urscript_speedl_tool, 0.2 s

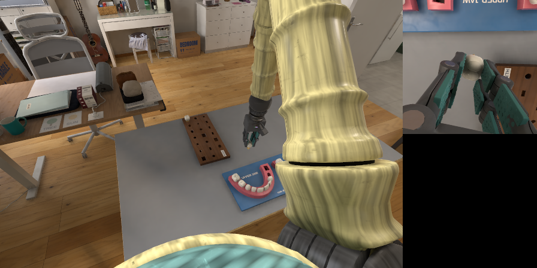R 230 666 620, -1 100 1, -100 -1 -6, 23. Base. Head -30 45. Camera 810, 0 71 71, 100 0 0

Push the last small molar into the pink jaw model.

speedl(in_tool([0.189, -0.139, 0.006, 0.00, 0.03, 0.15]), a=5)
rq_move(255)
set_base([0.000, 0.000, 0.00])
set_head([0.00, 0.00])
